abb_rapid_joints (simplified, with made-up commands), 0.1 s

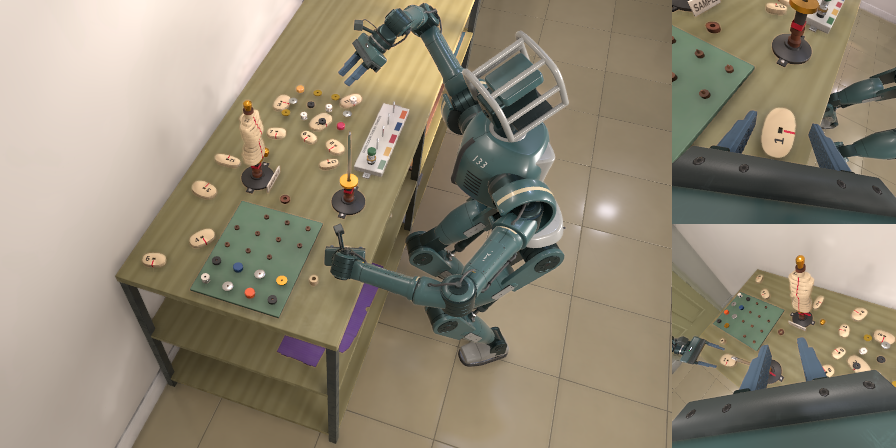R joints 147 64 -98 113 -80 84 42, 434 -258 400, 72 13 -68, 17 -98 0, 37. L joints 85 42 -91 79 -46 70 -79, 506 114 70, -18 -71 -68, -97 25 0, 73. Torso joints 247. Base. Camera 742 1203 1585, -12 -61 -78, -98 19 0
T_ROB_R: MoveAbsJ [147.2,63.8,-98.5,113.3,-80.4,83.5,42.0], v10, fine, tool0;
T_ROB_R: g_MoveTo 37.3;
T_ROB_L: MoveAbsJ [84.8,42.5,-91.1,78.6,-46.3,70.4,-78.6], v10, fine, tool0;
T_ROB_L: g_MoveTo 73.2;
Set_torso [246.7];
Set_base [0.0,0.0,0.0];

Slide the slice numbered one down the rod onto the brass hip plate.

T_ROB_R: MoveAbsJ [147.2,63.8,-98.5,113.4,-80.5,83.5,42.0], v10, fine, tool0;
T_ROB_L: MoveAbsJ [83.8,41.8,-91.3,77.7,-46.9,70.4,-79.9], v150, fine, tool0;
Set_base [0.0,0.1,0.0];
